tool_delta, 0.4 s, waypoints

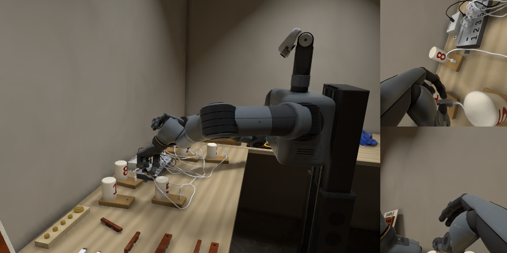R -119 347 1212, -41 37 -84, -81 -57 15, 34, tips 17 22 124, 26 72 125, 6 72 125, -13 40 66. L -161 489 1051, -16 93 -32, 75 -10 -66, 3, tips 16 -32 107, 25 -57 109, 6 -45 63, -14 -43 56. Base. Camera 607, 1 26 97, 100 -3 0

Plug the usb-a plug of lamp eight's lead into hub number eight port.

R499500500500500500501t500500500i500500500m500500500r500500499 L515507479518502453497t503491497i499510494m500500501r500500500 B500500500
